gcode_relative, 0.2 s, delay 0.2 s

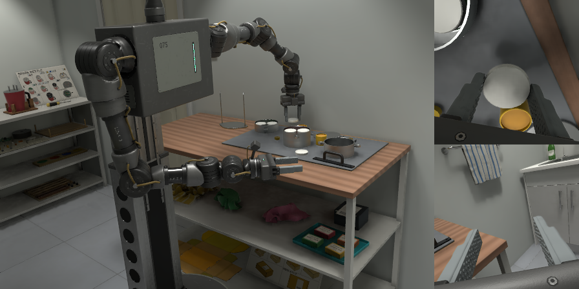R 475 137 932, 80 61 0, 61 -80 0, 64. L 121 817 875, 0 0 -100, 74 67 1, 53. Base. Camera 1043 -1015 1438, -58 75 -32, 80 59 -7

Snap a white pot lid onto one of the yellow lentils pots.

T2 G91 G1 X17.2 Y-7.4 Z11.2 A0.1 B0.2 C-8.7 S40.8
